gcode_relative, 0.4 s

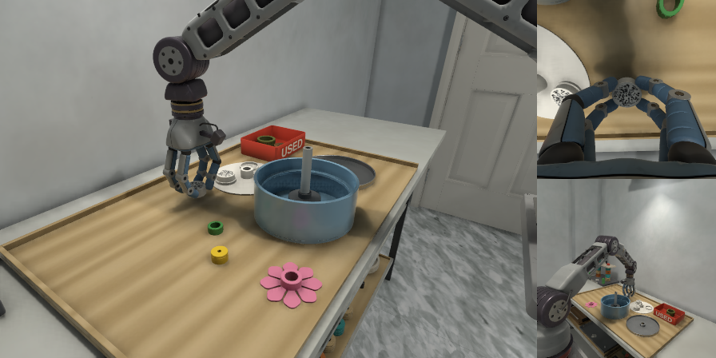R 972 226 50, 0 -1 -100, 3 100 -1, 23, tips 18 -19 146, 18 20 146, -18 21 146, -18 -20 146. Base. Camera 509 640 362, 50 -75 -44, -83 -56 1

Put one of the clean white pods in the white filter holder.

G91 G1 X4.0 Y-66.2 Z24.3 A0.2 B-0.1 C-20.2 S8.3
